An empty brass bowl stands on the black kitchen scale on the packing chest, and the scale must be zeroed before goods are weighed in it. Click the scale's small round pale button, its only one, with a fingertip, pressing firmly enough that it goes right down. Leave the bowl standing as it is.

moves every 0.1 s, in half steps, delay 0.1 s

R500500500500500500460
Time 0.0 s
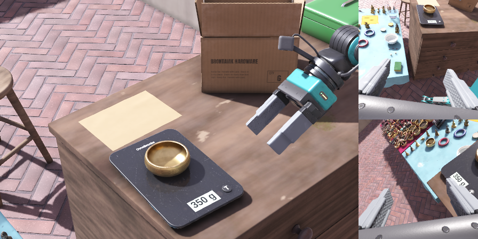C536 R528658450428558462476532592094e625672478 L534652336467553578593504536094e554678244

R495508507502502501460
R486522518506506500460
R479538530511510500460
R472552541513514501460
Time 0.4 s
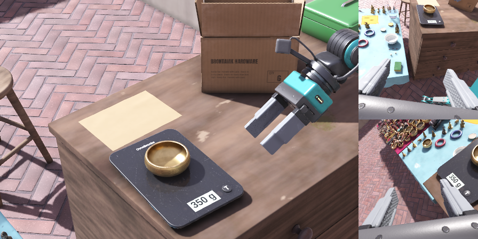C536 R526661453427559466479529594070e625672477 L534652336467553578593504536094e554678244

R468562545516516502464
R467572549519518501500
R469578548519520501500e512496492
R472580542519520501500e511496494
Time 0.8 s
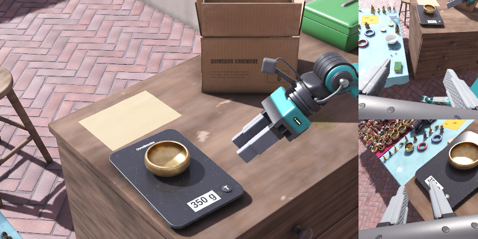C536 R519675463423561483491516598034e629671476 L534652336467553578593504536094e554678244

R476576538519518501500e509492495
R483570532517516501500e503490497 Le500500500
R488558523513514501500
R493540512508510501500
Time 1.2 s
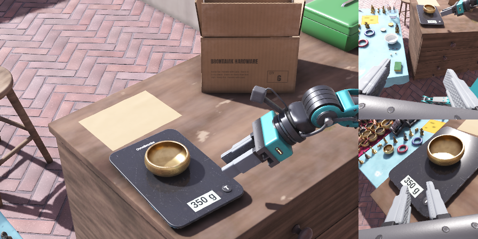C536 R514692471421562501504503600030e630670475 L534652336467553578593504536094e554678245

R495524507506506500500
hold
hold
R500500500500500500470
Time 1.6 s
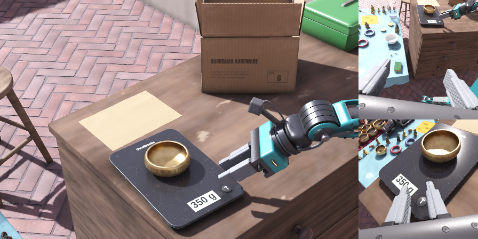C536 R513696472421561506507500600030e630669475 L534652336467553578593504536094e554678245

R501508498
R501518498
R501522498
R501524498
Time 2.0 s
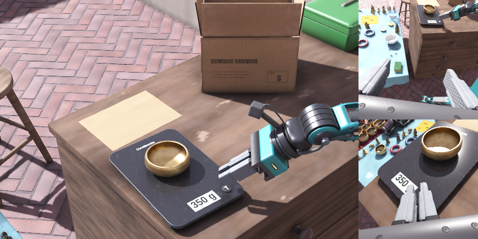C536 R513698472421561506507500600010e630669475 L534652336467553578593504536094e554678245

R500522500
R500520500
R500520500
R500518500
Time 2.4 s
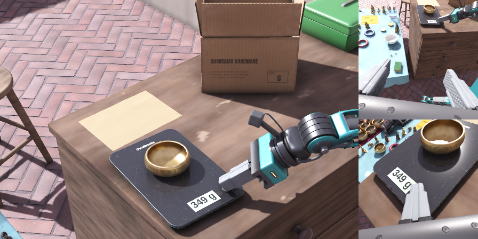C536 R513703472421561506507500600000e630669475 L534652336467553578593504536094e554678245

R500520500
R500526500
R501526503
hold
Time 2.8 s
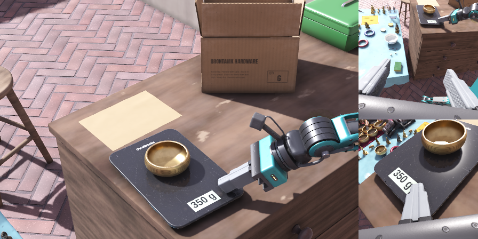C536 R513703471419558506507499600000e630670475 L534652336467553578593504536094e554678244

hold
hold
R503508503
R507488503498500490540e502498501
R513458501498500495540
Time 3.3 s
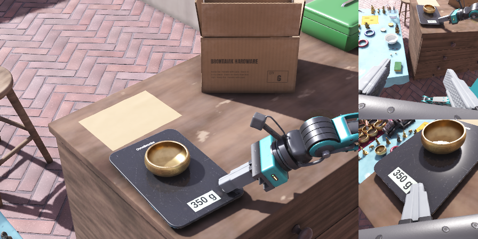C536 R513703471419559506507499600000e631669474 L534652336467553578593504536094e554678244

R524430499501500498540
R540422497501500498540
R549428497500500500540
R554438494500500500540e541508469
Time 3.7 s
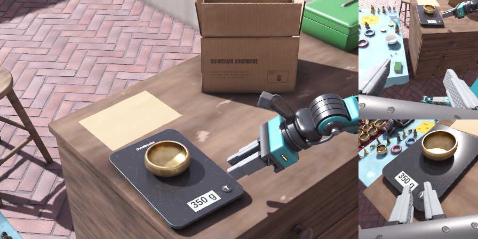C536 R519691471421561506507500600026e635668472 L534652336467553578593504536094e554678245

R552450495500500500540e532530474
R542466498500500500540e520542482
R529478499500500500540e508544492
R513490499500500500532
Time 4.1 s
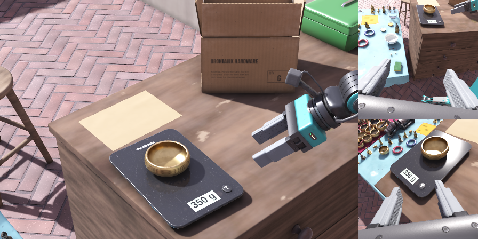C536 R530679470421561506508500600062e642673466 L534652336467553578593504536094e554678245

R504498500
hold
hold
hold
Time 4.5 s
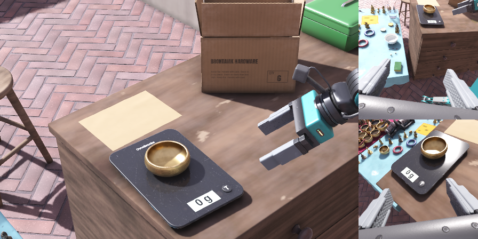C536 R532678470421561506508500600093e642676466 L534652336467553578593504536094e554678245

hold
hold
hold
hold
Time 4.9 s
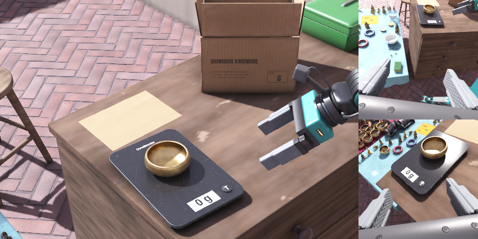C536 R532678470421561506508500600094e642676466 L534652336467553578593504536094e554678245

hold
hold
hold
hold
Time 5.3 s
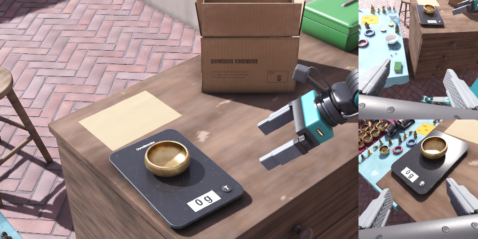C536 R532678470421561506508500600094e642676466 L534652336467553578593504536094e554678245

done
